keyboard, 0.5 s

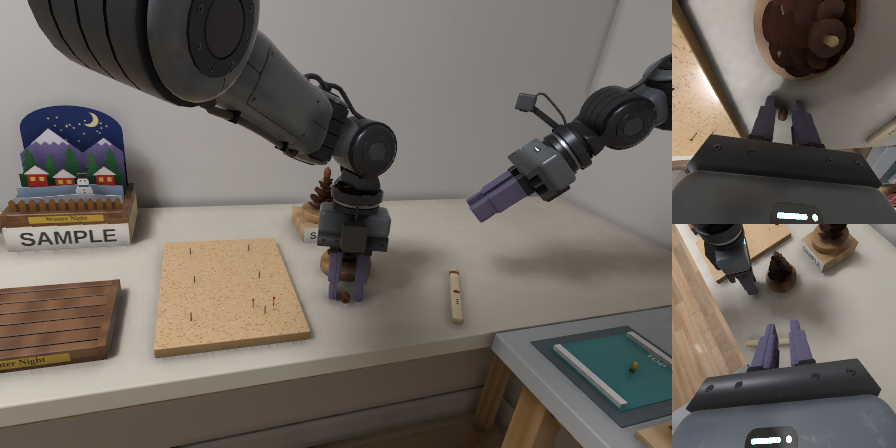R 237 218 595, -69 72 7, 11 0 99, 19. L 48 340 532, 0 100 -8, 100 0 -1, 26. Base. Camera 354, 4 41 91, 100 -10 0

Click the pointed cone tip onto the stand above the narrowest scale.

L> d1 x26
